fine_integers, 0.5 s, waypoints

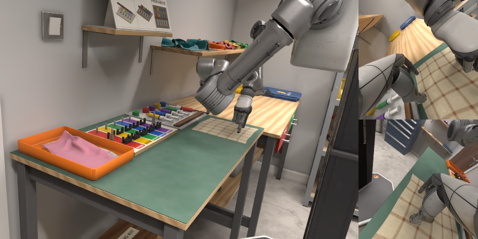R 300 -141 28, 0 0 -100, 0 100 0, 46, tips 12 8 134, 16 94 135, 7 46 80, -11 44 71. L 456 -147 77, 0 0 -100, 0 100 0, 39, tips 12 -13 134, 16 -89 136, 7 -47 80, -11 -43 72. Base. Camera 6 1169 434, 40 -87 -29, -89 -45 11
29973,-14080,2766,-5,-31385,-69,4578,1161,818,13427,1622,9381,13545,688,4650,8014,-1065,4363,7138,45562,-14658,7676,-5,-31411,-22,3885,1237,-1275,13405,1631,-8859,13556,669,-4701,7994,-1064,-4349,7171,0,0,0

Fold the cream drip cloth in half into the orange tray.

29955,-13941,1924,-17,-31397,-69,4715,1132,737,13421,1627,9454,13539,687,4728,7969,-1066,4381,7161,45529,-14607,7526,-11,-31415,-21,3870,1242,-1303,13406,1634,-8878,13557,668,-4700,7983,-1112,-4348,7158,3,-27,-1
